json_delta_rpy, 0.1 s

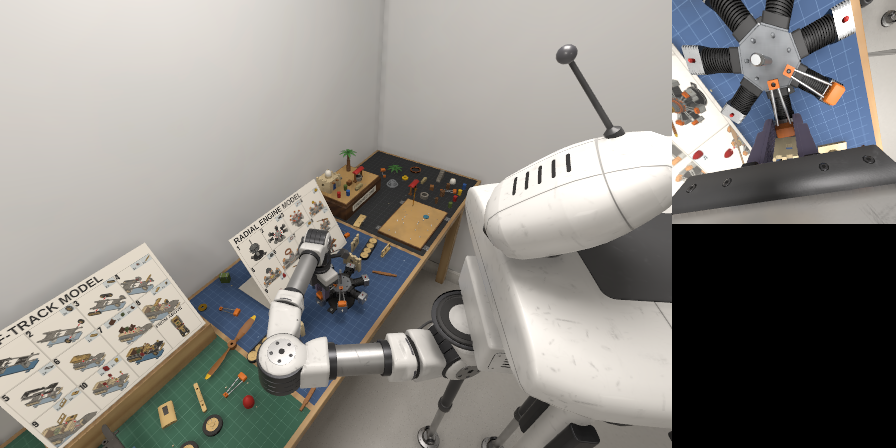R 575 -270 108, 0 0 -100, -74 68 0, 25. Base. Camera 429 389 965, 10 -75 -65, -99 -11 -3

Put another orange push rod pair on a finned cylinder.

{"arm": {"position": {"x": 0.0, "y": 0.1, "z": -0.6}, "grip": 0.18}}
